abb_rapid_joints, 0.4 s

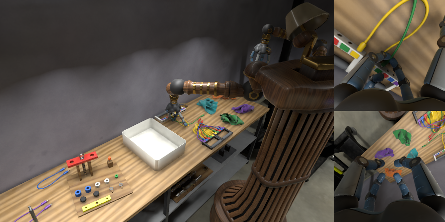R joints 47 106 -70 113 113 -101 36, 569 -154 526, 0 0 -100, 81 58 0, 44, tips 0 -32 178, 31 0 179, 0 31 178, -32 0 179. L joints 64 86 -122 85 91 -55 49, 657 514 19, 3 -5 -100, -89 -46 0, 163, tips 0 148 155, 11 2 179, 0 -34 132, -11 2 179. Torso joints 400. Base. Camera -900 1089 1170, 80 -26 -54, -28 -96 5
T_ROB_R: MoveAbsJ [47.0,106.3,-70.1,113.4,112.9,-100.5,35.9], vmax, fine, tool0;
T_ROB_R: g_MoveTo 43.5;
T_ROB_R: Set_thumb [0.0,-31.7,178.5];
T_ROB_R: Set_index [31.5,-0.1,178.6];
T_ROB_R: Set_middle [0.2,31.4,178.5];
T_ROB_R: Set_ring [-31.7,-0.1,178.7];
T_ROB_L: MoveAbsJ [63.9,85.9,-121.8,85.1,90.6,-55.2,48.6], vmax, fine, tool0;
T_ROB_L: g_MoveTo 162.7;
T_ROB_L: Set_thumb [0.0,148.1,154.8];
T_ROB_L: Set_index [10.8,2.4,178.5];
T_ROB_L: Set_middle [0.1,-34.2,132.3];
T_ROB_L: Set_ring [-11.4,2.5,178.8];
Set_torso [399.9];
Set_base [0.0,0.0,0.0];

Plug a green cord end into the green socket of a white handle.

T_ROB_R: MoveAbsJ [46.9,106.3,-70.2,113.3,112.9,-100.5,35.8], vmax, fine, tool0;
T_ROB_R: g_MoveTo 43.6;
T_ROB_R: Set_thumb [0.0,-31.8,178.5];
T_ROB_R: Set_index [31.3,-0.1,178.8];
T_ROB_R: Set_middle [0.2,31.5,178.5];
T_ROB_R: Set_ring [-31.8,0.0,178.7];
T_ROB_L: MoveAbsJ [63.8,85.8,-121.7,84.8,90.6,-55.1,48.5], vmax, fine, tool0;
T_ROB_L: g_MoveTo 162.9;
T_ROB_L: Set_thumb [0.0,148.2,154.7];
T_ROB_L: Set_index [-6.0,-2.0,168.5];
T_ROB_L: Set_middle [0.1,-33.7,132.7];
T_ROB_L: Set_ring [5.9,-1.9,168.7];
Set_base [0.1,0.0,0.0];
